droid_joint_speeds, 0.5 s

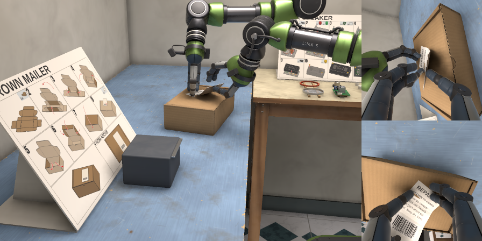R joints -5 29 61 39 -85 93, 651 -107 896, 5 -2 -100, -1 -100 2, 31, tips 0 -25 145, 12 24 147, -12 23 146. L joints -23 7 90 8 -78 -23, 583 -60 927, 60 -62 -50, -34 36 -87, 17, tips 0 17 144, 12 -17 145, -12 -16 145. Torso joints 722. Base. Camera 627 1124 1252, 5 -93 -35, -100 -5 -1

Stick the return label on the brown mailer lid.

[0.00, 0.00, 0.00, 0.00, 0.00, 0.00, 0.77, 0.000, 0.000, 0.000, 0.000, 0.000, 0.000, 0.000, 0.000, 0.000, 0.00, -0.01, -0.03, 0.00, 0.04, -0.01, 0.96, 0.000, -0.015, 0.001, 0.000, 0.013, 0.000, 0.000, 0.014, 0.000, 0.000, 0.000, 0.000, 0.000]
